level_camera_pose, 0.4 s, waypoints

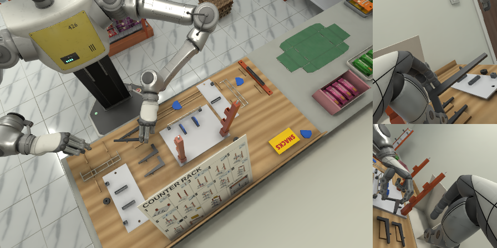R -376 680 187, 55 83 -11, 84 -53 12, 10, tips 15 31 133, 17 66 134, 7 47 79, -11 43 71. L -194 788 274, -18 83 -53, -14 51 85, 45, tips 13 -17 134, 25 -79 135, 7 -78 135, -11 -47 60. Base. Camera 1701, -2 92 38, 100 2 0
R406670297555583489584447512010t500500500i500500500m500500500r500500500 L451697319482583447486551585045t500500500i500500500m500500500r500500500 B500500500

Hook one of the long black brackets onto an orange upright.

R417671303568574497569438537014t500498501i499505501m500500501r500501501 L454689310468567434498570572031t501478496i499510498m500511497r500501500
